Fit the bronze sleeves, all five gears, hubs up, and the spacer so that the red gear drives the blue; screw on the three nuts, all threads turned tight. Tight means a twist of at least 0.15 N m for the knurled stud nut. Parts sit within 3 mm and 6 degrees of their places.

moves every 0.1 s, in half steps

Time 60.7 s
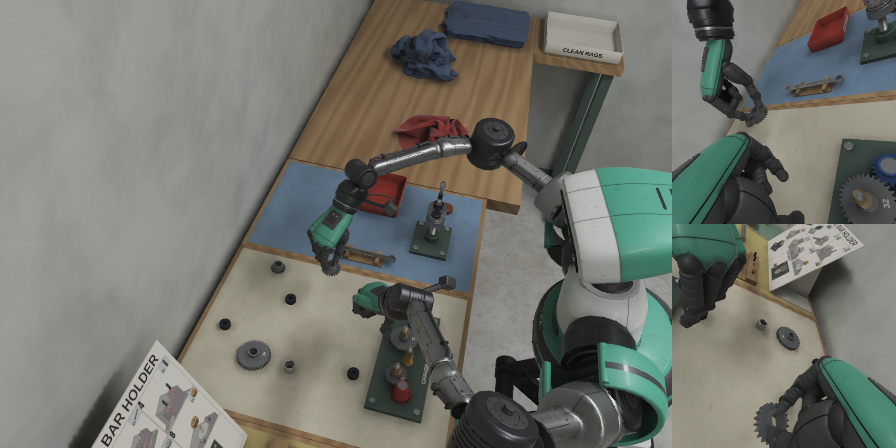C545 R510760482500600500431500428007t515530624i515561625m507544566r490541558l479540553e601710536 L531762445499600501547501412020t515478625i515428626m506457574r490460566l479460559e559691342

R569498419500530500500e528456510 L395500486499498502500e484520511
R571500420500530500500m500501498r499501499l500501499e522452501 L396498487e481522518
R573498421500528500500e512454492 L396498487500498500500e479528517
R571500420498528499500e503456484 L396500487500498500500e477530523
R569500419498530499500r500502499e492458474 L395498486499498502500e478528530
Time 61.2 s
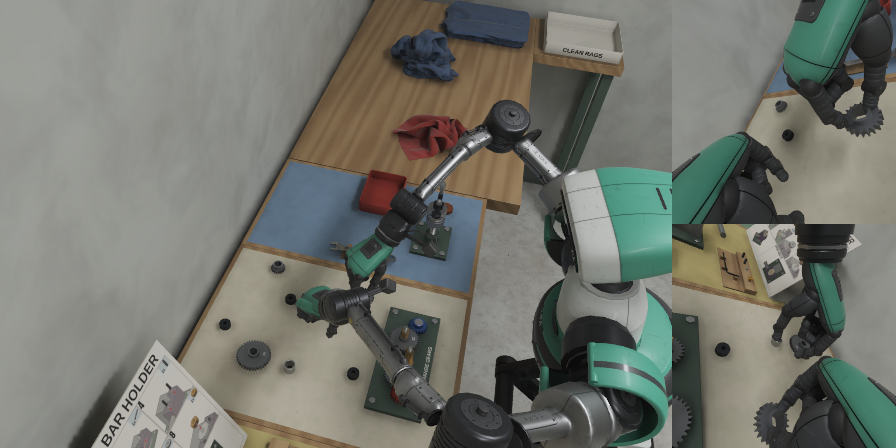C545 R528760460499600500414499449008t515530624i515561625m507545563r490542557l478541551e605698535 L503762441500600500549500413020t515478625i515428626m506457574r490460566l478461560e553698347

R571500420499530497500 L395500486e475532537
R567500423501530498500 L396500487499498502500e474534543
R563500427500528500500 L396498487e476534553
R558508434500522500500 L405514488499498502500e476540559
R551508440500516500500 L419532490e481544557
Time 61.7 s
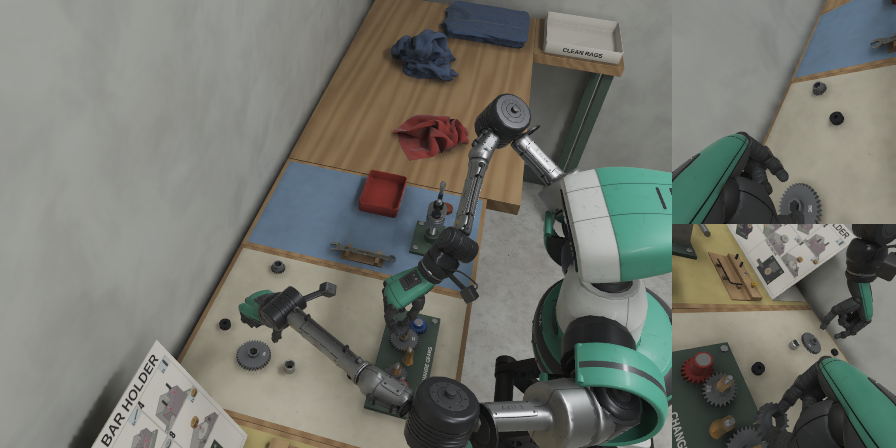C545 R546761440499600500404499471008t515531624i515561625m507545563r490543556l478541551e599688524 L475763438500600500550500413020t515478625i515428626m506457574r490460566l478461560e547707360

R542516455499510497500 L444560493499498502500e483550547
R519504478 L469564497e490540526
L489556500e496528509
L498526499
hold
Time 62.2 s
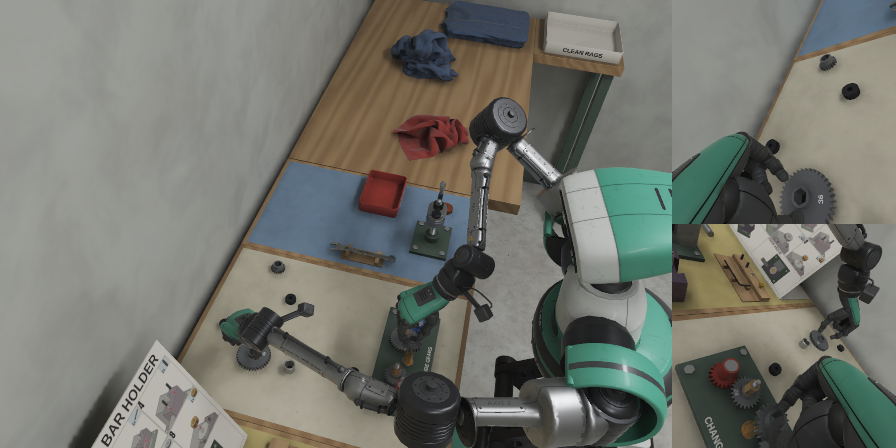C545 R551763434500600500403500476008t515531624i515561625m507545563r490543556l478541551e596687519 L467777437500600500550500414020t515478625i515428626m506457574r490460566l478461560e545717367

hold
hold
R500514500499502502500 L502512501500498500500
R500528500497504503500 L505522502
R500528500 L505526502
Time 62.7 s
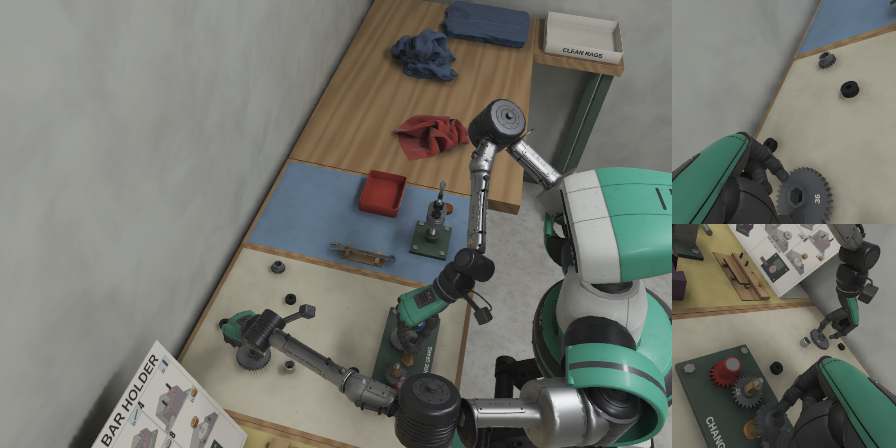C545 R551765434500600499403499477008t515531624i515561625m507545563r490543556l478541551e595688519 L467778437500600500551500414020t515478625i515428626m506457574r490460566l478461560e545718366

R500522500499502502500 L502520501
R501520498 L500510500
R501518498 L500502500
R500510500 Li500501500
hold
